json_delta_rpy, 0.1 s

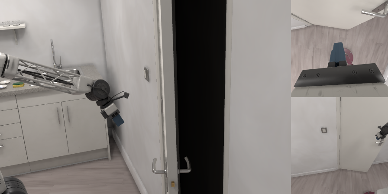R 555 73 1170, 46 -16 -87, -2 -98 17, 0. Camera 275 -1430 1823, 25 91 -33, 96 -29 -6

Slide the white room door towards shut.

{"arm": {"position": {"x": 2.3, "y": -7.0, "z": -4.1}, "rotation": {"roll": 2.1, "pitch": -1.9, "yaw": -4.1}}}
